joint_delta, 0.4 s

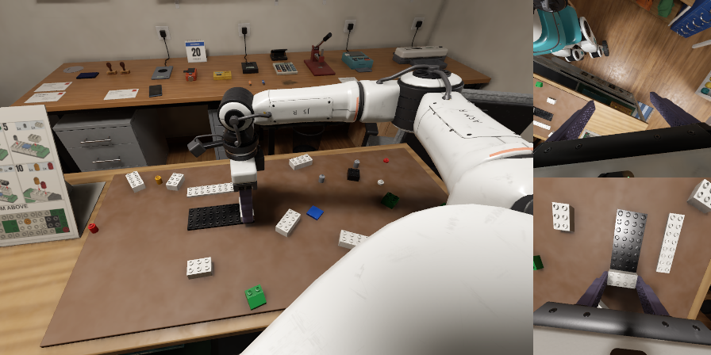R joints 80 56 -88 101 -97 85 -12, 461 -295 898, 0 0 -100, 83 -56 0, 63. L joints 2 132 25 95 137 -106 21, 331 377 1275, 0 0 -100, 0 100 0, 128. Torso joints 397. Base. Head -43 43. Camera 130 -56 1371, 54 -50 -68, -68 -73 0

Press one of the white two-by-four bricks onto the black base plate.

R509503505506506512502513 B500500500
